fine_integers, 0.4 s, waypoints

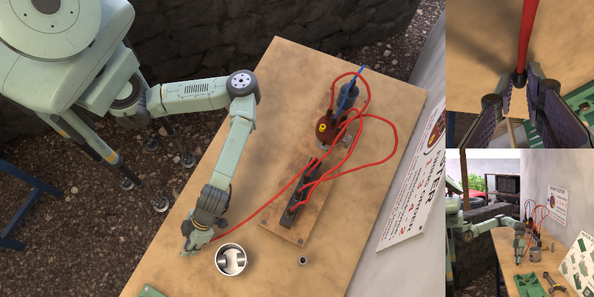R 587 -292 27, -18 -52 -83, 72 -65 25, 16. Camera 860 -307 1145, -28 28 -92, 87 48 -11
58687,-29182,2690,24559,9948,-5198,1562

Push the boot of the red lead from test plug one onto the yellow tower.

59542,-26321,6640,24955,9351,-3961,769
